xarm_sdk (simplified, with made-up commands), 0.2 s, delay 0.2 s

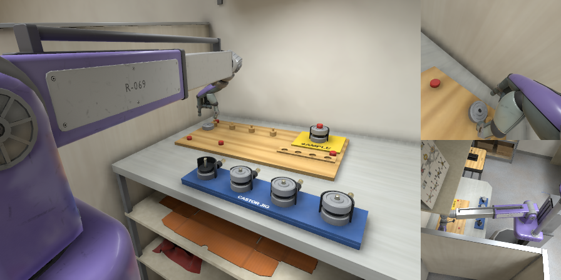R 807 284 73, 0 -1 -100, 2 100 -1, 37, tips 15 9 122, 15 86 123, 6 36 87, -8 31 78, -18 32 70. Base. Camera 28 -292 365, 75 54 -39, 57 -82 -7
arm.set_servo_cartesian([806.7, 284.4, 72.6, -179.7, 0.1, 178.8])
arm.set_gripper_position(338)
arm.move_thumb(14.8, 8.9, 122.2)
arm.move_index(15.2, 86.0, 122.7)
arm.move_middle(6.1, 35.9, 86.8)
arm.move_ring(-8.3, 31.3, 78.1)
arm.move_little(-18.4, 32.4, 70.3)
base.move(0.0, 0.0, 0.0)

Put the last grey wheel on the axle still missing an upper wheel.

arm.set_servo_cartesian([807.0, 285.4, 48.1, -180.1, -0.2, 178.3])
arm.set_gripper_position(343)
arm.move_thumb(14.8, 8.8, 122.2)
arm.move_index(15.1, 86.5, 122.9)
arm.move_middle(6.0, 36.1, 86.2)
arm.move_ring(-8.3, 31.8, 77.0)
arm.move_little(-18.2, 32.2, 70.2)
base.move(-0.1, 0.1, 0.0)
